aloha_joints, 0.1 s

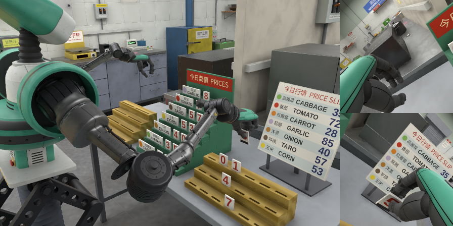R joints 26 56 -14 102 39 -51 24, 602 -374 229, 36 -1 -93, 93 -2 36, 2, tips 15 38 124, 24 55 125, 6 55 125, -11 42 56, -22 42 51. L joints 56 47 -32 95 36 -64 28, 659 292 338, 39 1 -92, -92 0 -39, 18, tips 15 -30 125, 24 -63 125, 6 -63 125, -10 -40 66, -21 -39 59. Torso joints 285. Base. Camera -191 -930 662, 59 73 -35, 77 -64 -3
[0.984, 0.820, -0.552, 1.666, 0.634, -1.124, 0.495, 0.19, 0.015, -0.030, 0.125, 0.024, -0.063, 0.125, 0.006, -0.063, 0.125, -0.010, -0.040, 0.066, -0.021, -0.039, 0.059, 0.455, 0.977, -0.239, 1.773, 0.686, -0.894, 0.419, 0.02, 0.015, 0.038, 0.124, 0.024, 0.055, 0.125, 0.006, 0.055, 0.125, -0.011, 0.042, 0.056, -0.022, 0.042, 0.051, 0.285, 0.000, 0.000, 0.000]

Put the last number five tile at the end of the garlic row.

[0.983, 0.825, -0.547, 1.668, 0.643, -1.127, 0.492, 0.19, 0.015, -0.029, 0.125, 0.024, -0.063, 0.125, 0.006, -0.063, 0.125, -0.010, -0.040, 0.066, -0.021, -0.039, 0.059, 0.603, 0.839, -0.337, 1.749, 0.559, -0.982, 0.461, 0.00, 0.017, 0.051, 0.120, 0.023, 0.050, 0.124, 0.006, 0.049, 0.123, -0.011, 0.043, 0.056, -0.021, 0.041, 0.052, 0.285, 0.000, 0.000, 0.000]
